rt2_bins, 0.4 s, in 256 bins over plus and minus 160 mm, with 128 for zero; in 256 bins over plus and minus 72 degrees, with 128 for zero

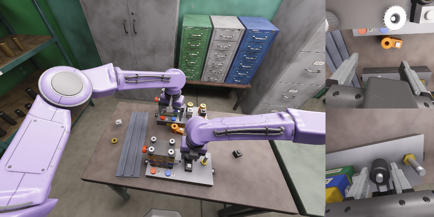R 379 -91 89, 0 0 -100, -7 -100 0, 46. L 555 -1 154, 0 0 -100, -29 -96 0, 90. Base. Camera 129 6 670, 67 5 -74, 8 -100 0

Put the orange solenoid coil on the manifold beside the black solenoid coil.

0 129 126 146 128 128 128 131 128 122 115 128 128 128 11 128 128 128
